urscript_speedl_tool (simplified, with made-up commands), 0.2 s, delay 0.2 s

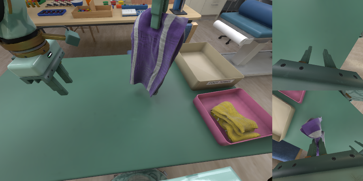R 51 91 275, -1 100 0, -61 -1 -79, 9. L -220 239 199, 0 100 0, 10 0 -99, 38. Base. Head -9 53. Camera 1180, 0 80 60, 100 0 0

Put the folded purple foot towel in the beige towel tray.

right: speedl(in_tool([0.166, -0.138, -0.042, -0.01, -0.01, -0.60]), a=5)
right: rq_move(245)
left: speedl(in_tool([0.000, 0.000, 0.000, 0.00, 0.00, 0.00]), a=5)
left: rq_move(166)
set_base([0.000, 0.000, 0.00])
set_head([0.00, 0.00])
